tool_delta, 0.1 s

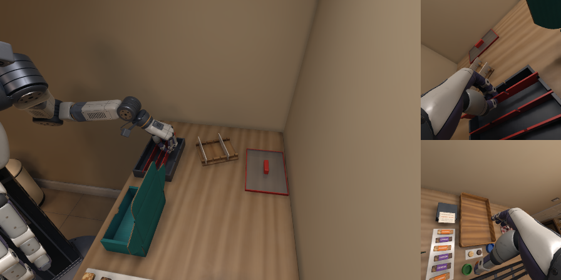R -231 265 139, 0 100 0, 75 0 -66, 96, tips 15 -12 123, 21 106 124, 4 106 125, -13 107 122, -28 104 102. L -173 652 691, 10 99 5, -98 9 15, 0, tips 15 -39 124, 24 -52 125, 7 -53 125, -10 -43 56, -22 -42 51. Base. Camera 721, 0 65 76, 100 0 0

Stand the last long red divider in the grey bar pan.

R500500500 L502500505500502500501t501488496i498506498m499506497r500500500l500500500 B500500500
